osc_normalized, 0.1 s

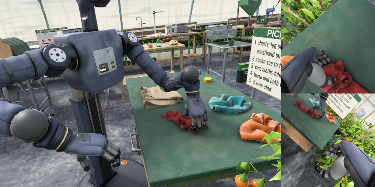R 433 -351 939, 8 12 -99, 55 82 14, 48, tips 15 16 124, 21 79 126, 4 78 125, -13 79 122, -28 81 109. L 501 104 853, -26 23 -94, -71 61 35, 48, tips 15 -15 124, 21 -78 125, 4 -78 125, -13 -79 122, -27 -80 109. Base. Camera 794 -590 1317, -58 72 -38, 80 60 -9

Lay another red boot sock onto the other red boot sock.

[0.000, 0.000, 0.000, 0.000, 0.000, 0.000, 0.00, 0.000, 0.000, 0.000, 0.000, 0.000, 0.000, 0.000, 0.000, 0.000, 0.000, 0.000, 0.000, 0.000, 0.000, 0.000, -0.002, 0.000, -0.016, 0.000, 0.000, 0.000, 0.00, 0.000, 0.000, 0.000, 0.000, 0.000, 0.000, 0.000, 0.000, 0.000, 0.000, 0.000, 0.000, 0.000, 0.000, 0.000, 0.000, 0.000, 0.000]
